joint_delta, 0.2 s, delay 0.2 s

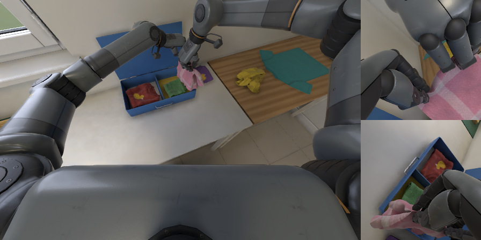R joints 97 47 -102 73 -56 58 101, 606 -56 242, 31 -29 -91, -27 89 -37, 0, tips 16 37 124, 24 52 125, 6 52 126, -13 48 121. L joints 61 40 -52 83 90 -40 -32, 694 -14 242, 25 -30 -92, -30 88 -37, 0, tips 15 -37 125, 24 -51 125, 6 -50 125, -13 -48 121. Torso joints 692. Base. Head 0 63. Camera 114 0 647, 45 0 -89, 0 -100 0

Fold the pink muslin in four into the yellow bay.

R502478492453489502493500t505533485i499481491m500488493r500500500 L508450528416543499405500t506465483i498520491m500510495r500500500
